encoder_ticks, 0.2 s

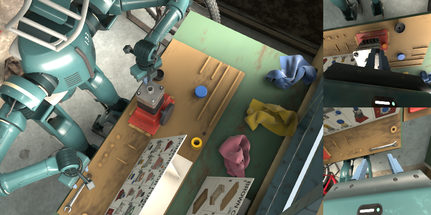R joints 91 86 -81 134 -82 97 -130, 302 -327 214, -1 1 -100, -3 -100 -1, 58. L joints 90 39 -78 128 98 -99 -112, 322 112 227, 0 0 -100, 38 92 0, 12. Torso joints 384. Base. Camera 750 -527 1696, -20 35 -91, 87 48 -1
3079,3027,1131,3570,1114,3155,568,58,3076,2489,1159,3510,3161,920,771,12,384,0,0,2048

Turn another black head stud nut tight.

3080,3027,1132,3571,1115,3156,568,58,3059,2487,1180,3512,3158,902,435,0,384,0,0,2048
